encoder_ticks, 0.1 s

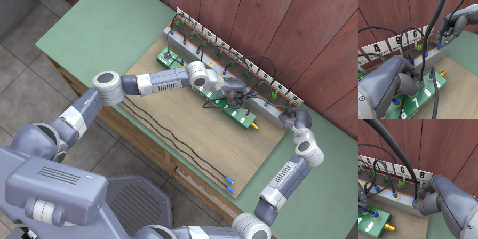R joints 38 71 -61 42 89 -56 -1, 707 -267 106, 2 54 -84, 100 1 3, 0, tips 16 37 124, 16 58 125, 6 45 62, -10 43 56, -22 42 51. L joints 3 68 -67 46 78 -44 21, 648 -116 79, -17 -53 -83, -94 34 -2, 0, tips 15 -36 124, 17 -57 126, 6 -46 62, -10 -43 56, -22 -42 51. Torso joints 587. Base. Camera 170 -211 1363, 21 17 -96, 64 -77 1
2481,2852,1358,2528,3061,1410,2033,0,16,37,124,16,58,125,6,45,62,-10,43,56,-22,42,51,2082,2824,1291,2568,2933,1549,2291,0,15,-36,124,17,-57,126,6,-46,62,-10,-43,56,-22,-42,51,587,0,0,2048

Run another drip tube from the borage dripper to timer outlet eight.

2471,2847,1361,2505,3063,1413,2015,0,19,65,111,21,30,112,6,45,62,-10,43,56,-22,42,51,2076,2812,1295,2549,2940,1556,2270,0,18,-66,110,21,-27,110,7,-45,64,-10,-43,56,-21,-41,52,586,0,0,2048
